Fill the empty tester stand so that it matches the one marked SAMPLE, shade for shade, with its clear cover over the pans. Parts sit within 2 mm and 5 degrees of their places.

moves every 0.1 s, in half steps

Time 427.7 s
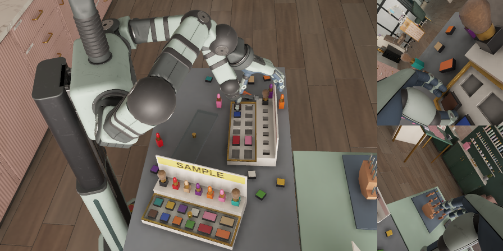C547 R528670438499600500598501518081t513490603i518589604m503590605r489590602e468620378 L521771529502600500491501400034t512483605i519437605m505436605r492464547e488669517

L496476501m500501500r500501501
L493464505500502500500i500501500m500502500r500501504
L490456513500504500500r500502506
L482452532500506500500r500501506e491456539
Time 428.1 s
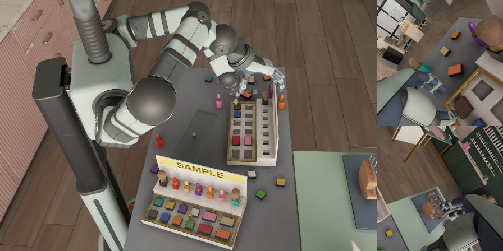C547 R528670438499600501598501518081t513490603i518589604m503590605r489590602e468620378 L519763531503600500489501401033t512483604i519437605m505437605r492466551e487662520

L471452553500508500500t501500500r500501505
L460460571500508502500
L453468585500510502500
L448480590500510500500r500500501
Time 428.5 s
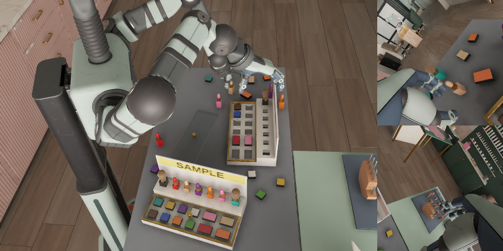C547 R528670438499600501598501518081t513490603i518589604m503590605r489590602e468620378 L511755547502600500482501402033t513483604i519437605m505438605r492466555e483650534

L448490592500510500500
L448500592500510502500
L448510592500510502500
L450522588500510500500
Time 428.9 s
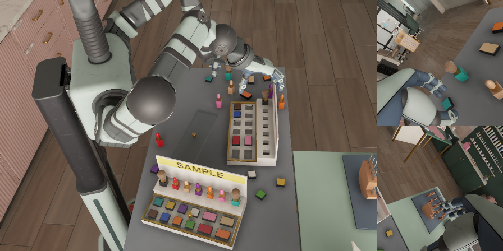C547 R528670438499600500598501518081t513490603i518589604m503590605r489590602e468620378 L500756567501600500474500403033t513483604i519437605m505438605r492466555e475646551

L453530583500510500500
L459540567500508502500
L471546549500508500500
L482544528502506500500e494540527
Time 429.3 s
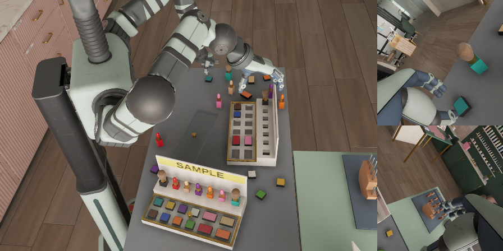C547 R527670438499600500598501518081t513490603i518589604m503590605r489590602e468620378 L493766581500600500468500405033t513483604i519437605m505438605r492466555e470652563

L490536513502504500500e502536512
L497520504
hold
hold
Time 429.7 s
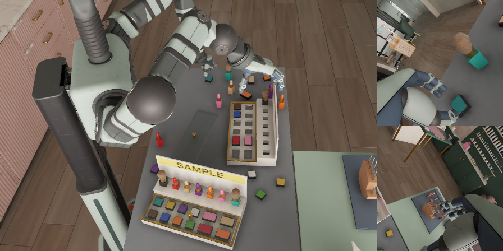C547 R528670438499600500598501518081t513490603i518589604m503590605r489590602e468621378 L492770582500600500467500406033t513483604i519437605m505438605r492466555e470657565

hold
hold
L498498498
L499498496
hold
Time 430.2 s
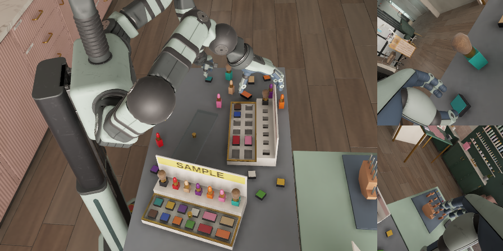C547 R528670438499600500598501518081t513490603i518589604m503590605r489590602e468621378 L492770582500600500467500406033t513483604i519437605m505438605r492466555e470656564

hold
hold
L498512500
L500524500
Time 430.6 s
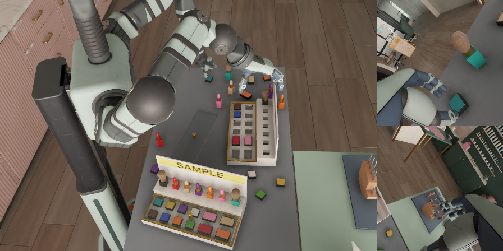C547 R527670438499600500598501518081t513490603i518589604m503590605r489590602e468621378 L492772581500600500467500406033t513483604i519437605m505438605r492466555e471657564

L500530500
L498528500
L498520500
L498512498
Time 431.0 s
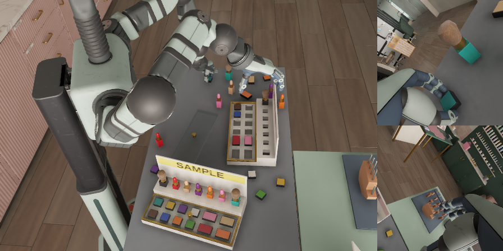C547 R528670438499600500598501518081t513490603i518589604m503590605r489590602e468621378 L492777582500600500467500406033t513483604i519437605m505438605r492466555e472663564

L498506498
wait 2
Lt500499500i500501500m500502500
Lt500495500i500504500m500505500
hold
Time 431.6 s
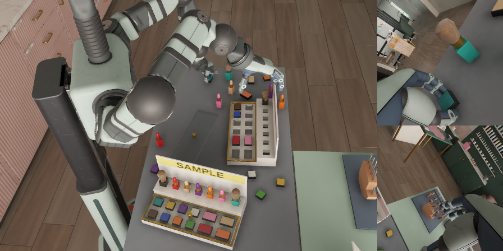C547 R528670438499600500598501518081t513490603i518589604m503590605r489590602e468621378 L492778581500600500467500406028t513481604i519439605m505440605r492466555e473664563

Li500504500m500505500
Lt500499500i500504500m500501500
Lt500497499i500501500m500502499
Lt500492498i500502499m500503498r500500498
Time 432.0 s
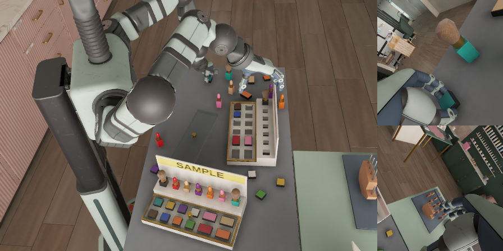C547 R528670438499600500598501518081t513490603i518589604m503590605r489590602e468621378 L492778581500600500467500406025t513480604i520442605m505442605r492466555e473664563

Lt501488497i500503499m500505498
L498498500r500500497
L498486500i500504500
L500472498500498500500i499505499m500506499r500500498
